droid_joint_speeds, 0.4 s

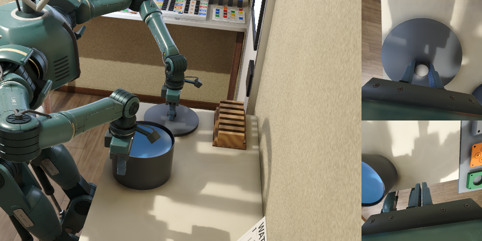R joints 117 68 -119 129 -84 81 -122, 344 -270 183, -1 0 -100, 0 -100 0, 5. L joints 94 48 -124 101 -94 60 -126, 441 251 31, 0 0 -100, 0 -100 0, 33. Torso joints 410. Base. Camera 518 -1336 1081, -2 83 -56, 99 8 8

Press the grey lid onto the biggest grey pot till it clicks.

[0.01, 0.00, 0.01, 0.00, 0.02, 0.01, 0.00, 0.93, 0.42, 0.06, 0.09, 0.25, 0.28, 0.33, 0.05, 0.82, -0.006, 0.000, 0.000, 0.000]
